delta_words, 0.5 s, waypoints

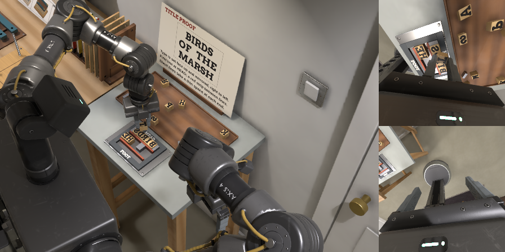R 54 1088 613, 0 100 0, 51 0 -86, 110. L -135 1421 1119, 1 100 1, 97 -1 25, 25. Camera 2347, 1 79 62, 100 -1 0

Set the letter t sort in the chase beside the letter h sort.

R right 0 tipaway 0 L left 28 down 8 near 49 ccw 29 close 25
